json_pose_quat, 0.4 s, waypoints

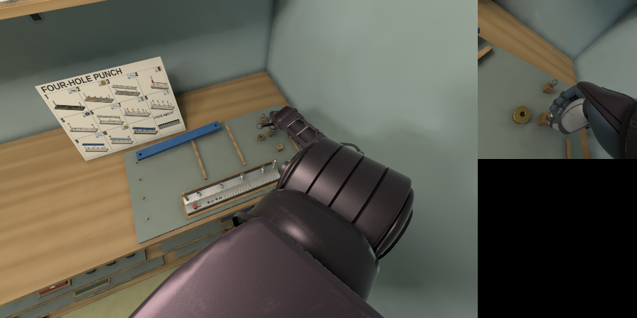R 354 -548 62, 0 -1 -100, 66 -75 1, 9, tips 12 29 104, 20 50 105, 6 51 105, -8 33 50, -18 34 45. Base. Head -48 60. Camera 94 -53 761, 33 -37 -87, -75 -67 0
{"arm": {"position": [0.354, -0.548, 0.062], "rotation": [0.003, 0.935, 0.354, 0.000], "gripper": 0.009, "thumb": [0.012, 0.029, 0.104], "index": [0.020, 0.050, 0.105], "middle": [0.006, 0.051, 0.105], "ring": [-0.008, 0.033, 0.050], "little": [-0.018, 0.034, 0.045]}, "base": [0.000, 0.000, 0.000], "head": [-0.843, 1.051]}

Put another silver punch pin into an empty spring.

{"arm": {"position": [0.354, -0.547, 0.105], "rotation": [0.003, 0.934, 0.358, 0.000], "gripper": 0.000, "thumb": [0.013, 0.035, 0.102], "index": [0.019, 0.047, 0.104], "middle": [0.005, 0.048, 0.104], "ring": [-0.008, 0.035, 0.049], "little": [-0.018, 0.034, 0.044]}, "head": [-0.841, 1.050]}
